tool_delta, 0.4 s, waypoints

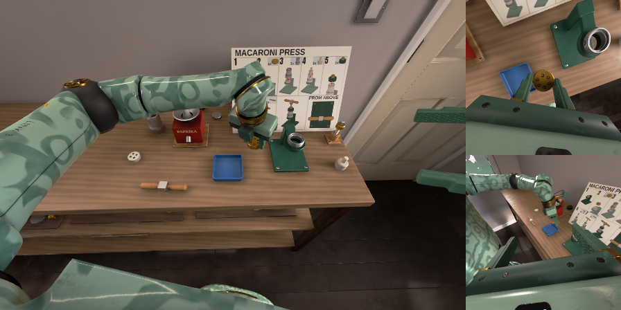R 276 198 178, -83 34 44, 44 -9 89, 110. L 62 400 368, 14 96 22, 86 -1 -52, 40. Base. Camera 1381, 0 78 62, 100 0 0

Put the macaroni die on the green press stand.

R500500500500500500500 L560588499493504526486
